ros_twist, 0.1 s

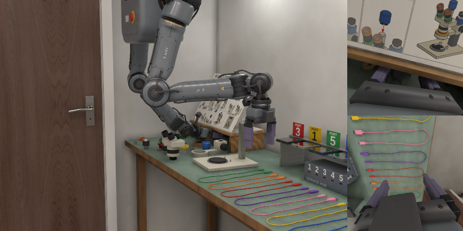R 270 -380 194, 0 0 -100, -96 -27 0, 94. L 472 412 53, 94 21 -26, 22 -98 0, 70. Base. Camera -493 -1664 528, 33 93 -16, 94 -33 0

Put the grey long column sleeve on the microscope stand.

right_twist: {linear: {x: 0.000, y: 0.000, z: 0.000}, angular: {x: 0.00, y: 0.00, z: 0.00}}
right_gripper: {position: 0.094}
left_twist: {linear: {x: 0.000, y: 0.000, z: 0.000}, angular: {x: 0.00, y: 0.00, z: 0.00}}
left_gripper: {position: 0.070}
cmd_vel: {linear: {x: 0.000, y: 0.000}, angular: {z: 0.00}}
